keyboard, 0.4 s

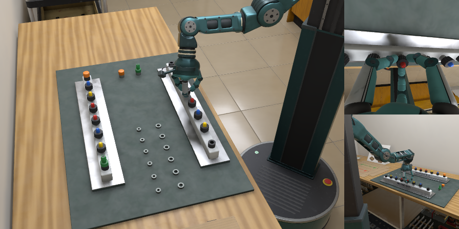R 54 861 1121, 3 98 18, 13 -18 98, 23, tips 0 -18 152, 18 10 152, -18 10 152. Base. Camera 1804, 0 66 75, 100 0 0

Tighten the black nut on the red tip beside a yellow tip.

> a1 w1 e48 x15
